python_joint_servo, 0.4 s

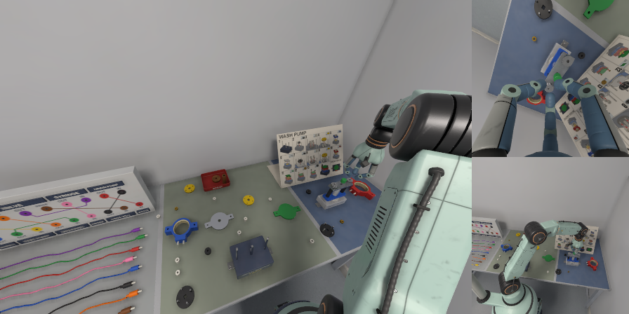R joints 53 27 83 6 66 -55, 332 -433 226, 0 0 -100, 100 -1 0, 16, tips 0 -16 147, 13 8 147, -15 9 146. Torso joints 289. Base. Camera 53 183 700, 73 -24 -64, -32 -95 0
arm.servo_j([0.925, 0.475, 1.443, 0.109, 1.155, -0.958])
arm.gripper.move(0.016)
arm.move_thumb(0.000, -0.016, 0.147)
arm.move_index(0.013, 0.008, 0.147)
arm.move_middle(-0.015, 0.009, 0.146)
torso.move(0.289)
base.move(0.000, 0.000, 0.000)

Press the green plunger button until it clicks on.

arm.servo_j([1.061, 0.336, 1.603, 0.117, 1.152, -1.098])
arm.gripper.move(0.069)
arm.move_thumb(0.000, -0.043, 0.146)
arm.move_index(0.037, 0.021, 0.147)
arm.move_middle(-0.037, 0.022, 0.147)
